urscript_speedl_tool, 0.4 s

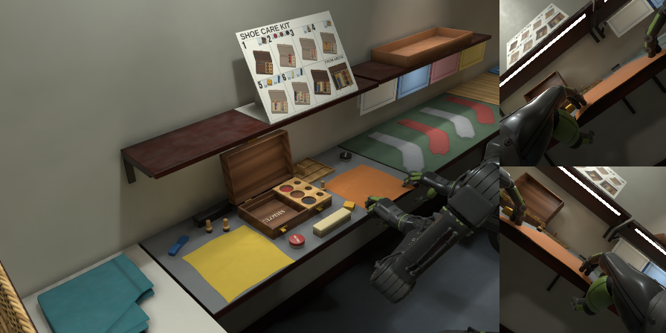R 543 926 1419, -53 70 47, -52 -71 47, 54, tips 15 13 124, 24 82 126, 6 83 126, -10 40 66, -21 39 60. L 374 926 1287, -37 70 61, 37 71 -60, 54, tips 15 -13 124, 24 -81 125, 6 -82 125, -10 -40 66, -21 -39 60. Base. Camera 913, -3 48 88, 100 6 0

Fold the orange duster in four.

speedl(in_tool([0.003, -0.016, -0.017, 0.00, 0.00, 0.00]), a=5) # right
rq_move(122) # right
set_thumb([0.000, 0.000, 0.000]) # right
set_index([0.000, -0.004, -0.002]) # right
set_middle([0.000, -0.005, -0.001]) # right
set_ring([0.000, 0.000, 0.000]) # right
set_little([0.000, 0.000, 0.000]) # right
speedl(in_tool([0.003, 0.020, -0.019, 0.00, 0.00, 0.00]), a=5) # left
rq_move(121) # left
set_thumb([0.000, 0.000, 0.000]) # left
set_index([-0.001, 0.003, 0.001]) # left
set_middle([0.000, 0.003, 0.001]) # left
set_ring([0.000, 0.000, 0.000]) # left
set_little([0.000, 0.000, 0.000]) # left
set_base([0.001, 0.000, 0.001])
